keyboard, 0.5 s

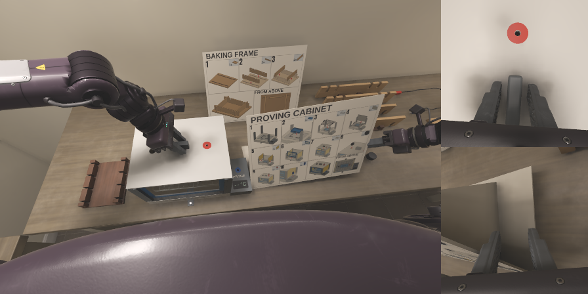R 526 568 332, -50 82 28, 86 48 14, 33. L -122 474 276, 37 93 3, 10 0 -100, 32. Base. Head -6 60. Camera 686, 0 87 49, 100 0 0

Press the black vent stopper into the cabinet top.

R> d11 f1 s3 i1 q2 l2 z15 L> a8 r16 s2 B 0 -1 -0.1
